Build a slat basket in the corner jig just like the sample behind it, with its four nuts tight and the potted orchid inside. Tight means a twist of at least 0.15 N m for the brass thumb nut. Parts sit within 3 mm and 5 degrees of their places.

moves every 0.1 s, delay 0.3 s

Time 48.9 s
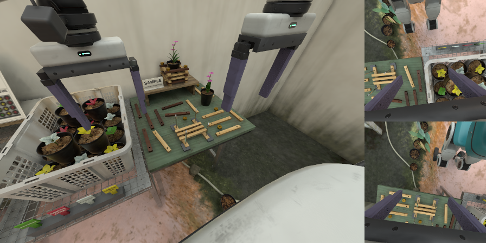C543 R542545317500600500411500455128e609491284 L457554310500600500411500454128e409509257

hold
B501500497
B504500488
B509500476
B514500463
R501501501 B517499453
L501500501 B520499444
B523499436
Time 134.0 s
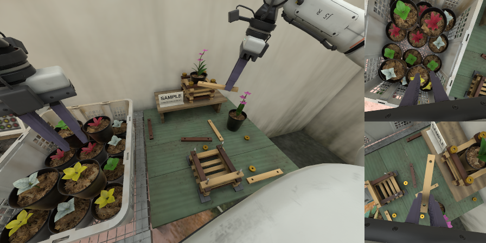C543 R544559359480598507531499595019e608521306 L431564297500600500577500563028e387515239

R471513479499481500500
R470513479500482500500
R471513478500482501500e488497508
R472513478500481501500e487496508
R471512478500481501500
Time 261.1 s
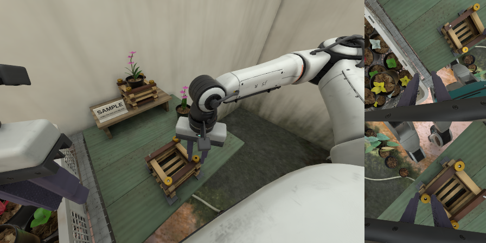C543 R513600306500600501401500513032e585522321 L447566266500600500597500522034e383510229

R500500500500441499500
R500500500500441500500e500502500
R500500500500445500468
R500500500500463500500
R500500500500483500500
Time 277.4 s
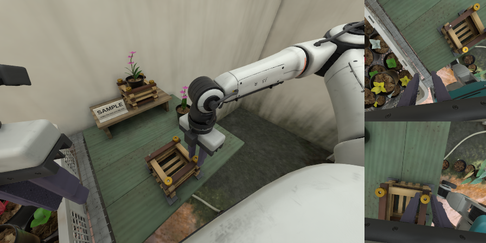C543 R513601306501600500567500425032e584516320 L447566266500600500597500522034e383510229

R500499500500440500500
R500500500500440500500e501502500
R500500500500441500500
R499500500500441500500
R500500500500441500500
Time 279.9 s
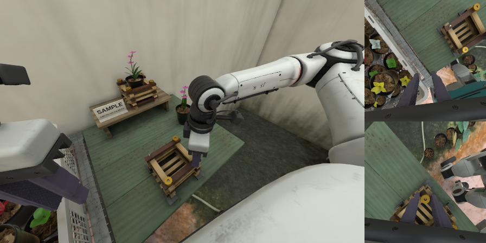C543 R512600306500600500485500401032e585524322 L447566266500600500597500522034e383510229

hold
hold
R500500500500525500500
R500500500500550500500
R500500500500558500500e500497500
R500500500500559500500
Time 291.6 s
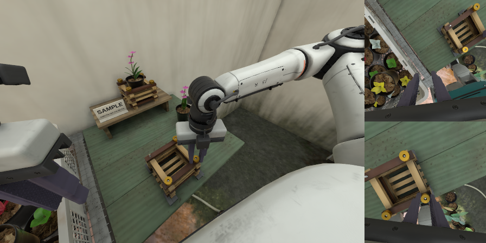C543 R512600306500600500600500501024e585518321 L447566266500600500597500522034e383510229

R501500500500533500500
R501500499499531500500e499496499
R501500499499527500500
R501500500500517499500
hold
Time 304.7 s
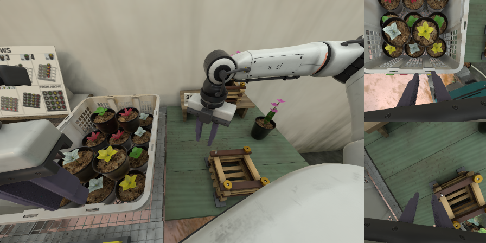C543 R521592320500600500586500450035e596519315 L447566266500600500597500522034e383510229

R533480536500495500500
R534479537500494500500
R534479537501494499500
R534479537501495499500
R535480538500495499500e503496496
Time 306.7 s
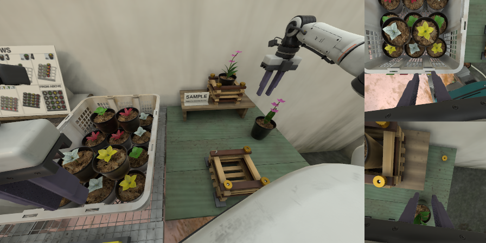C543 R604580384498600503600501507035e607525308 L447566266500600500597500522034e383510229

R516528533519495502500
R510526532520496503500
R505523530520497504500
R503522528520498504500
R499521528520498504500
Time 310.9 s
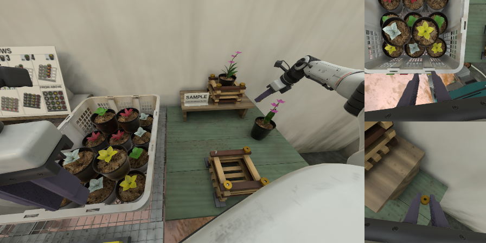C543 R616601406482591539585494552024e611537306 L447567266500600500598500522034e383511229

R484485473489477492500
R480488475491476493500
R478491478493475495500
R476493480495475496500
R474495481497474498500
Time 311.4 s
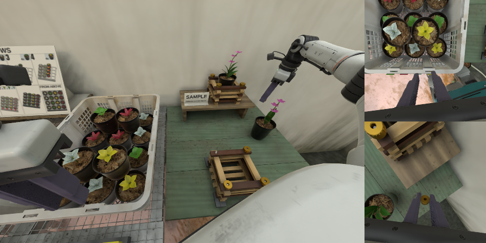C543 R610592391492599510559496581024e606529309 L447566266500600500597500522034e383510229

R473496482499474499500
R472497484499474500500
R472498484499474500500
R471499483498474501500
R471499481498475502500
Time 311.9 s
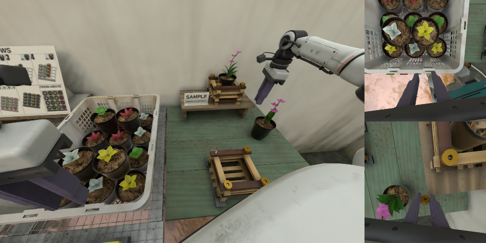C543 R596588380496600502514498599024e611529305 L447566266500600500597500522034e383510229

R470500479497475503500
R469501478496475503500e500497499
R467502477495475504500
R466503475494475506500
R466505472491476507500
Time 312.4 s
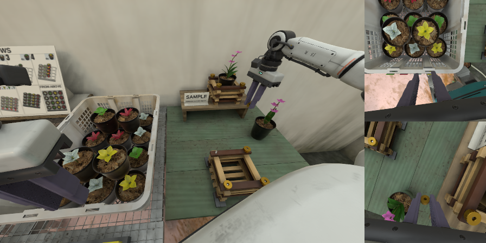C543 R580588370494600496466501594024e613530303 L447566266500600500597500522034e383510229

R465505471490478508500
R464507469489479509500
R465508467487480510500
R465508467486480510500e485499513
R466508467485481510500
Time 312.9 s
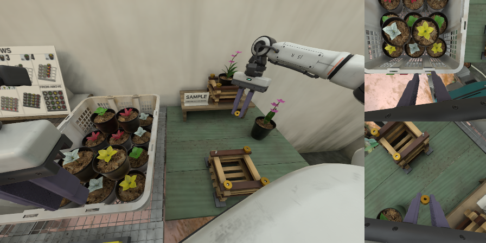C543 R561591355488597478428506569024e610529306 L447567266500600500597500522034e383510229

R466508466485482510500
R467507464485482510500
R472502460483486510500
R479497458481490509500
R488495466484495507500
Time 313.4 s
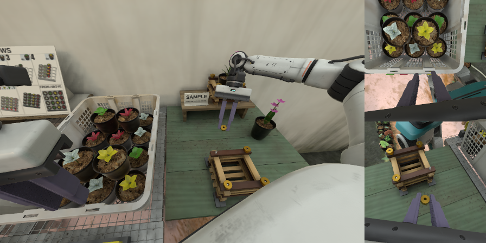C543 R542595337484584448407505535024e602530313 L447566266500600500597500522034e383510229

R495494477489499504500e500501500
R499496489e502500499
Re500499500
R500500499499500500500
hold
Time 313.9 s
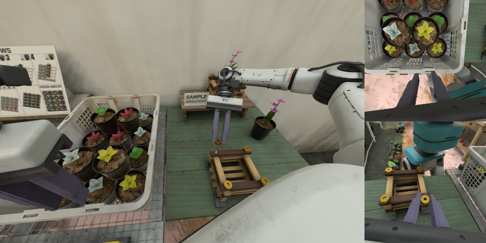C543 R534594319483565426403500523024e597534317 L447566266500600500597500522034e383510229

R500500500
R500500499
R498500493
R496501487
R495502485
R496504487500501500500
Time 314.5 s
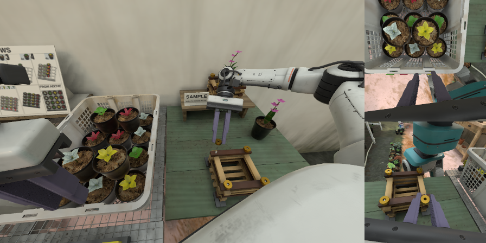C543 R534593319483564425403500523024e597533317 L447566266500600500597500522034e383510229

R498506492
R500508497
R500508500
R500507500
R500504500
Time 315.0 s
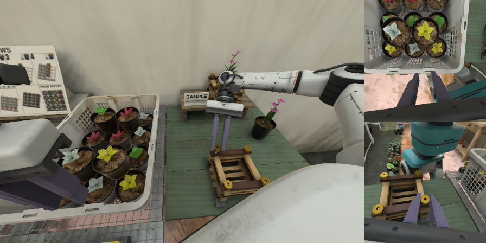C543 R532595312482564426403500524024e600534315 L447566266500600500597500522034e383510229

hold
hold
R500500500500500500515
R500500500501500500513
hold
R500500500500500500500
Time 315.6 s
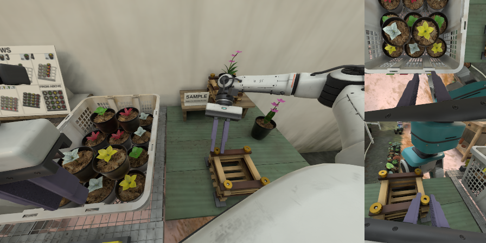C543 R532598312482564425403500524024e600535315 L447566266500600500597500522034e383510229

hold
hold
R500500500501498500500
R500500500502496499500
R500500501504493499500
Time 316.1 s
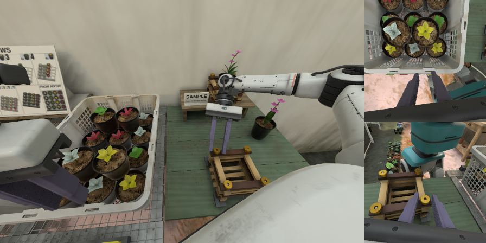C543 R532598312482564426403500524037e600535315 L447566266500600500597500522034e383510229

R500499501507489499500
R501499501509486499500
R501500501510484500500
R501500501510484500500
R500500501510484500500
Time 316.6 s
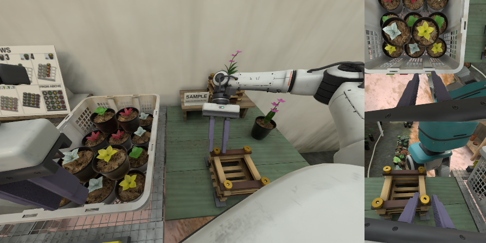C543 R532597312493571430401500510037e597534317 L447566266500600500597500522034e383510229

R500501500510484501500
R500501500510484502500e495492502
R501501501509485503500
R501501501509485503500
R500501501509484503500
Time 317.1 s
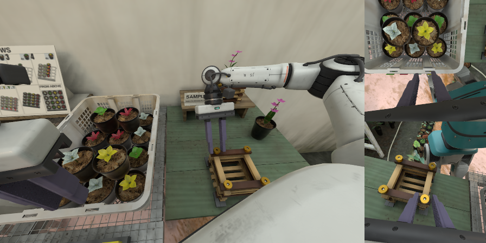C543 R533598313512583445402500479037e593530319 L447566266500600500597500522034e383510229

R500500501509484504500
R500501500508484505500
R500501500508484505500
R500501501508484505500e507494496
R500501501508485506500
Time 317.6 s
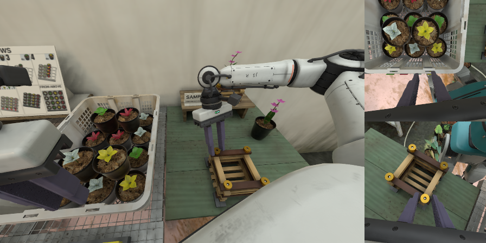C543 R533599313519592465413500451037e592528319 L447567266500600500597500522034e383510229

R500501501507485507500
R500501501506484507500
R500501501506484507500
R499501500506484508500
R499501500506485508500
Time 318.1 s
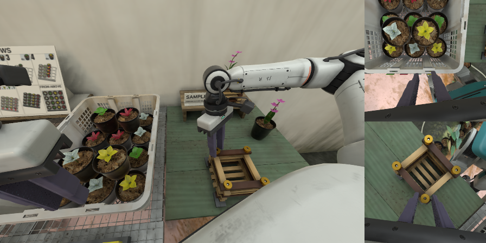C543 R533599314516598485431500427037e596527317 L447566266500600500597500522034e383510229

R500501500505485508500
R500500500504487507500
R500500500502491505500
R500500500501495502463
hold
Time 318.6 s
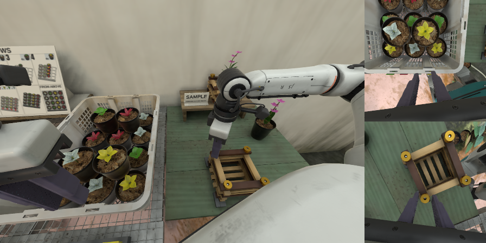C543 R533600314503600499455500410037e604529311 L447566266500600500597500522034e383510229

R500501500
hold
hold
hold
hold
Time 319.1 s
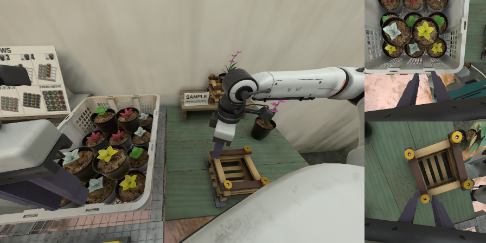C543 R533600314501600501462501408027e607530309 L447566266500600500597500522034e383510229

hold
R500500500500525501500
R500501500500550501500e500499499
R500501500500558500500
R500501500500559500500
R500501499500560501500e499498499
R500501499500559501500
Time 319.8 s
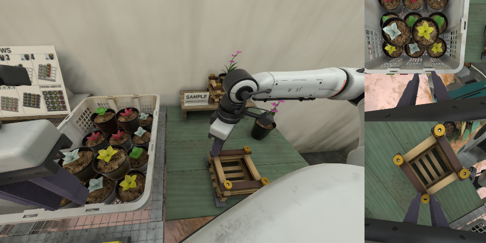C543 R533600314500600501431501428024e607530309 L447566266500600500597500522034e383510229

R500501499500559501500
R500501499500559501500
R499501500500559501500
R499501500500560501500e499499500
R499501500500560501500
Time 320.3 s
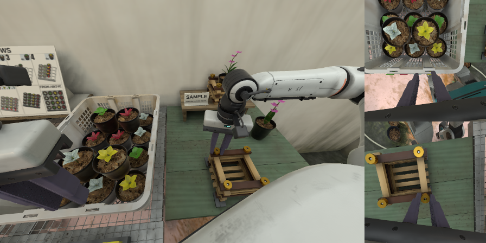C543 R533600314500600501405500531024e607529309 L447566266500600500597500522034e383510229

R499501500500559501500
R499501500500559501500e500497499
R499501500501559501500
R499501500501559501500
R499501500501560501500
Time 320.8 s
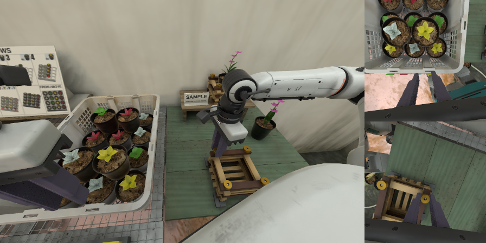C543 R533600314501600500487500599024e607530309 L447566266500600500597500522034e383510229

R500501500500560501500
R500501500500559501500e499498499
R500501500500559500500
R500501500500559500500
R500501500500559500500
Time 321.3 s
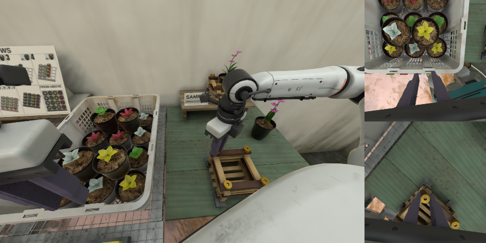C543 R533600314500600500584500555024e607529308 L447566266500600500597500522034e383510229

R500501500500560500500e500498500
R500501500501560500500
R500501500501557500515
R500501500500543501508
R500501500500526501500
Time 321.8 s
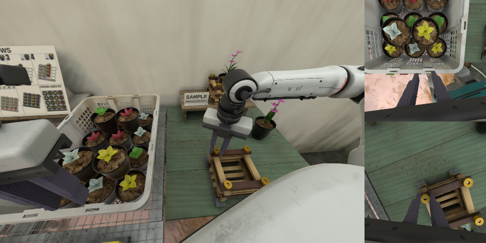C543 R533600314500600500585500448024e607528309 L447566266500600500597500522034e383510229

R500501500500507500500
R500500500500490500500
R500499500500468500500e501497499
R500500500500450500500
R499500500500442500500
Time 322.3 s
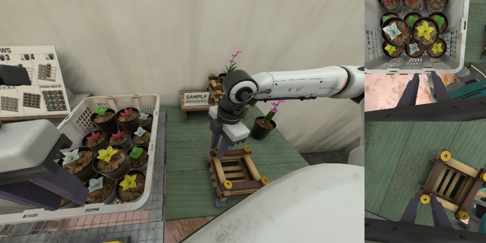C543 R533600314500600500537500407032e607529309 L447566266500600500597500522034e383510229

R500500500500441500500
R500500500500440500500e499499500
R500500500500440500500
R500500500500441500500
R500500500500441500500
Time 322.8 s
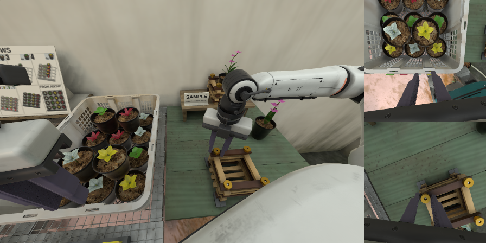C543 R532600314500600500595500469032e607529308 L447566266500600500597500522034e383510229

R500500500500441500500e499498500
R500500500500441500500
R500500500500441500500
R500500500500441500500
R500500500500441500500e499499500
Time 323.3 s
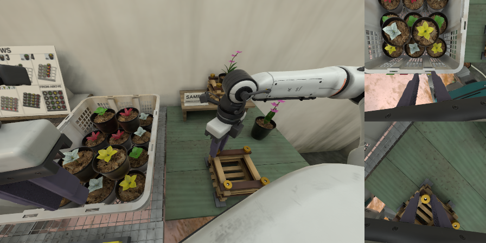C543 R532600314500600500569500572032e607529309 L447566266500600500597500522034e383510229

R500500500500441500500
R500500500500440500500
R500500500500440499500
R500500500500441499500e500499501
R500500501500441500500
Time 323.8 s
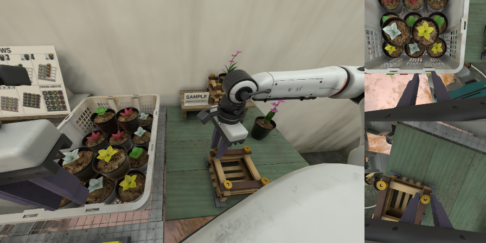C543 R532600314500600500465500594032e607529308 L447566266500600500597500522034e383510229

R500500500500441500500
R500500500500441499500
R500500500500441499500e499498501
R500500500500441500500
R500500500500441500500
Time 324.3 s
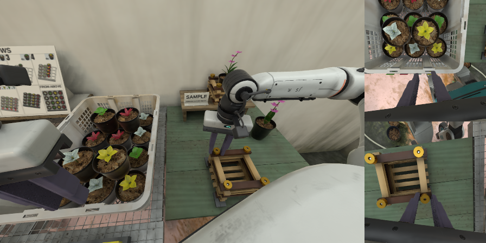C543 R532600314500600500400500508032e607530309 L447566266500600500597500522034e383510229

R501500500500444499468
R500500500500463499500
R500500500500483500500e499498500
R500500500500494500500
hold
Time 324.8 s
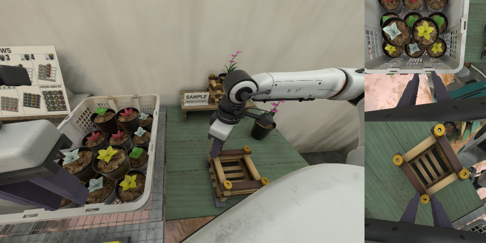C543 R532600314500600500448500415032e607531309 L447566266500600500597500522034e383510229

hold
hold
hold
R500500500500525500500
R500500500500550500500
R500500500500559501500e500499499
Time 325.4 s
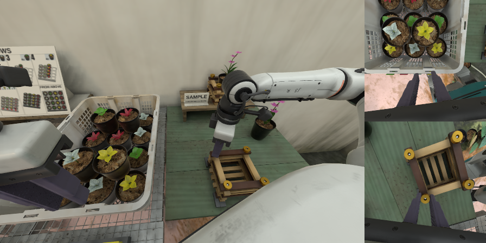C543 R532600314500600501462501408024e607530309 L447567266500600500597500522034e383510229

R500500500500559501500
R500500500500559501500
R500500500500559501500e499497499
R500500500500560501500
R500500500500560501500
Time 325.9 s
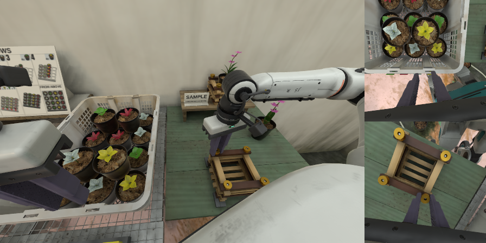C543 R532600314500600500403501475023e607530309 L447567266500600500597500522034e383510229

R500500500500559501500
R500500500501559501500
R500500500501559500500e500497500
R500500500500559500500
R500500500500559500500
